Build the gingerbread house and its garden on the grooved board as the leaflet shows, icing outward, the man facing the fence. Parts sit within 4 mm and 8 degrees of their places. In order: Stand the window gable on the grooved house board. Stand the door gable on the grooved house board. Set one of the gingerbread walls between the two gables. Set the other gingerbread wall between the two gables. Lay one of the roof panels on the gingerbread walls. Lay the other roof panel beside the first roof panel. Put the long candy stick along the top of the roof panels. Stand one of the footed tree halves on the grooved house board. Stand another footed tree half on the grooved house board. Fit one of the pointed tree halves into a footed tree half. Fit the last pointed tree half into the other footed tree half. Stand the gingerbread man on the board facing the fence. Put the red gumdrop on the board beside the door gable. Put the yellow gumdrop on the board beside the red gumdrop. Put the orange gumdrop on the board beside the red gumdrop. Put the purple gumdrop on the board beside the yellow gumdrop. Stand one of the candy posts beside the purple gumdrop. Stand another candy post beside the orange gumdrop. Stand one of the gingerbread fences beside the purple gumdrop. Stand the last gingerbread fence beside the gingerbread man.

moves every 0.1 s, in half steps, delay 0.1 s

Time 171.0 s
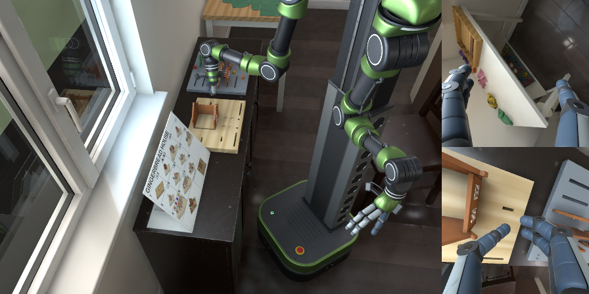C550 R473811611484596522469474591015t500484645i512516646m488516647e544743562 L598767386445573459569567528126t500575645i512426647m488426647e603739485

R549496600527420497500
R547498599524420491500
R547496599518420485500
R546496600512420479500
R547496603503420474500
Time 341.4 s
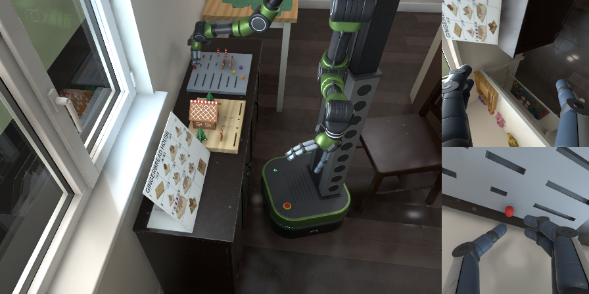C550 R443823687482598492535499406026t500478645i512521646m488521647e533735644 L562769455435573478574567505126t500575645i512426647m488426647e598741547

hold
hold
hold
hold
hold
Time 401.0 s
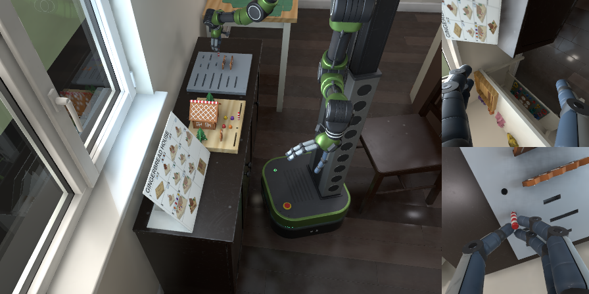C550 R475825716496600492461491408000t500491645i512511646m488505646e533731658 L562769455435573478574567505126t500575645i512426647m488426647e598741547

hold
Ri500493497
hold
hold
R503478499
R502458497
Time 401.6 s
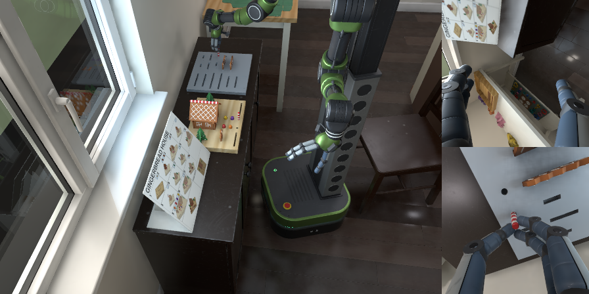C550 R475824716496600492461491408000t500491645i512510646m488504645e533731657 L562769455435573478574567505126t500575645i512426647m488426647e598741547

R499442478
R498440452
R500448417500498500500
R503460386500494500500
R511474365500490500500
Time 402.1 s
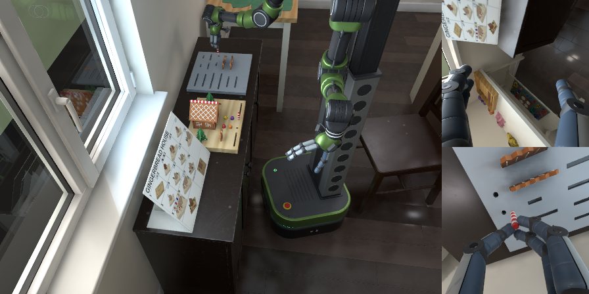C550 R475815708496600492461491408000t500491645i512510646m488504645e539736651 L562769455435573478574567505126t500575645i512426647m488426647e598741547

R517486355500488500500
R524494355498486499500
R527498354498486499500
R527498354498484499500
R527500354498484499500
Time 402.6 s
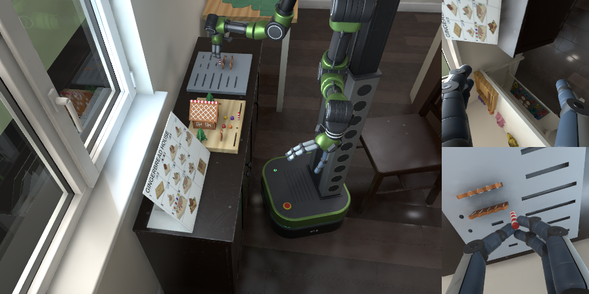C550 R479812676497600492471492405000t500491645i512510646m488504645e556744634 L562769455435573478574567505126t500575645i512426647m488426647e598741547

R526500356497484501500
R526500356497486501500
R527500354497486501500
R527500354498484499500
R527500354498484499500
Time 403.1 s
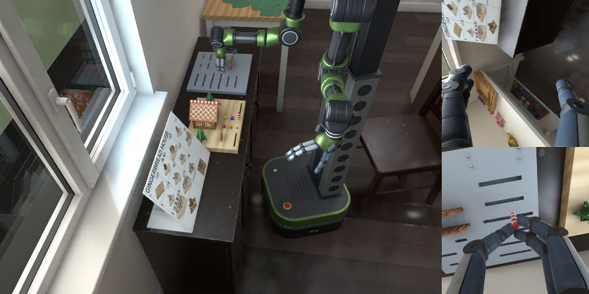C550 R485812646498600492481492402000t500491645i512510646m488504645e568745627 L562769455435573478574567505126t500575645i512426647m488426647e598741547

R526500356498484499500
R526500356498484499500
R527500354497484501500
R525500353497486501500
R525500353497486501500
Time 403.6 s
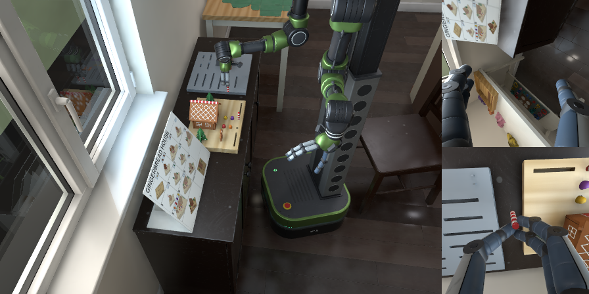C550 R490812619499600492491492401000t500491645i512510646m488504645e572746627 L562769455435573478574567505126t500575645i512426647m488426647e598741547

R524500355498486499500
R524500355498484499500
R525500353498484499500
R527502354497484498500
R526500356496484500500
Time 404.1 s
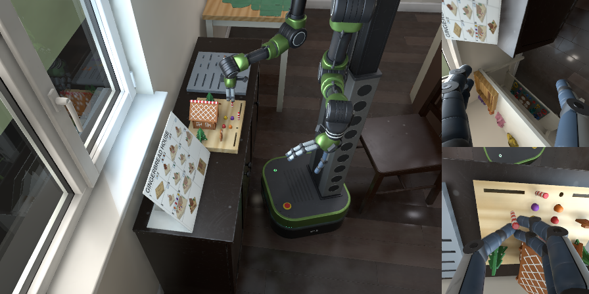C550 R496812587500600492503492400000t500491645i512510646m488504645e567745622 L562769455435573478574567505126t500575645i512426647m488426647e598741547

R526502360495484501500
R521510380497486501500
R516520405498490499500
R511526442
R505526471
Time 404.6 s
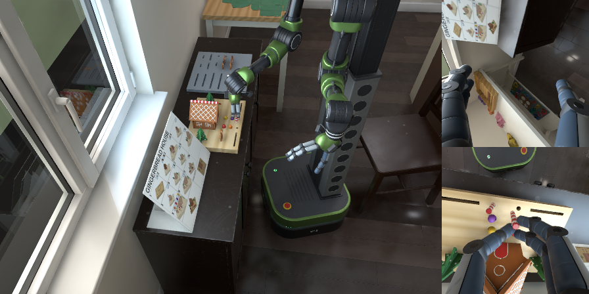C550 R500814565500600491511491401000t500491645i512510646m488504645e562744615 L562769455435573478574567505126t500575645i512426647m488426647e598741547

hold
R501508498500500500500
hold
hold
hold
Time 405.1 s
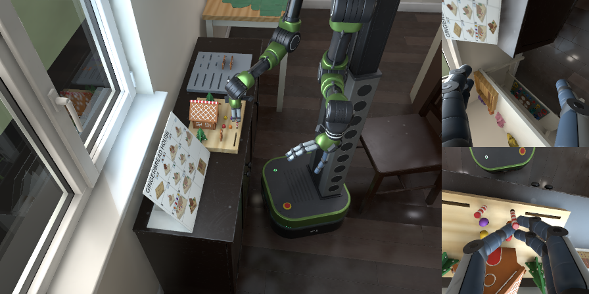C550 R500817562501600491512491401000t500491645i512510646m488504645e560743612 L562769455435573478574567505126t500575645i512426647m488426647e598741547

R501502503497500498500
R500506504496500495500
R500508504
R501508503
R502508501
R502508501
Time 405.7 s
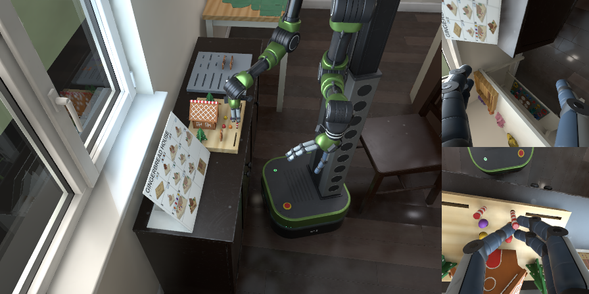C550 R500819563503599489511489401000t500491645i512510646m488504645e559743612 L562769455435573478574567505126t500575645i512426647m488426647e598741547

R502508501t500503499i500492497
R502508501
R502508501
R502506501
hold
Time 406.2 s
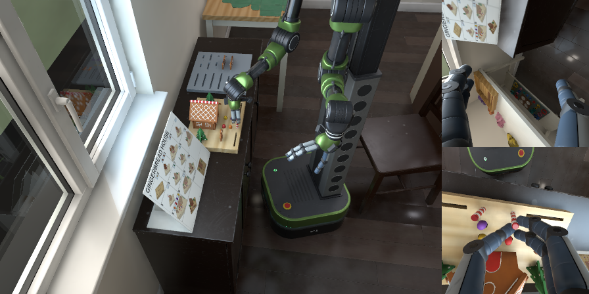C550 R500821563503599489511489401000t500491645i512510646m488504645e559743611 L562769455435573479574567505126t500575645i512426647m488426647e598741547

hold
hold
R502506501
R502512501
R502514501
R502512501t500503499i500494498
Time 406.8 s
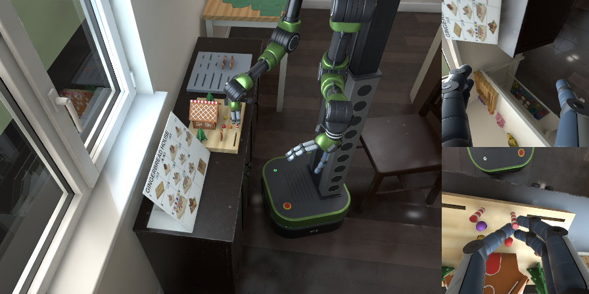C550 R500822563503599489511489401000t500491645i512510646m488504645e558743611 L562769455435573478574567505126t500575645i512426647m488426647e598741547

Rt500501500i500498499
Rt500499500i500501500m500501500
Rt500498500i500502500m500503500
Rt500496500i500503500m500504500
Rt500495500i500504500m500505500
